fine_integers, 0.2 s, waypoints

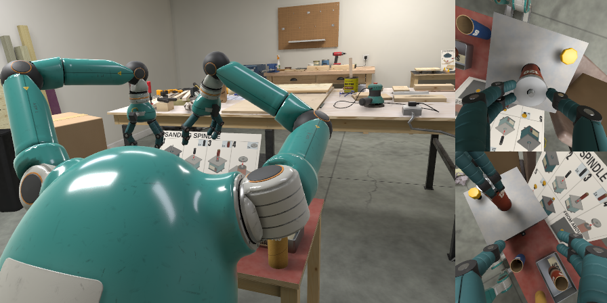R 485 100 1024, 21 40 -89, 90 -44 1, 84, tips 0 -51 145, 12 50 147, -12 50 147. L 462 283 985, 1 1 -100, -24 97 1, 46, tips 0 32 145, 12 -31 146, -12 -31 146. Base. Camera -422 -381 1279, 88 38 -29, 38 -92 -6
48477,9957,102394,-24158,-15076,-5792,8356,0,-5090,14550,1151,4970,14691,-1151,4983,14652,46201,28340,98488,-3728,31081,119,4619,0,3237,14548,1151,-3099,14636,-1152,-3084,14649,0,0,0

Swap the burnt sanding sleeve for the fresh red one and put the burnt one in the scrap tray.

48474,9951,102393,-24158,-15074,-5791,8413,0,-5133,14547,1151,5026,14688,-1152,5020,14650,46201,28339,97988,-3730,31075,112,3144,0,1804,14239,1152,-1957,14370,-1151,-1943,14384,-5,-7,0
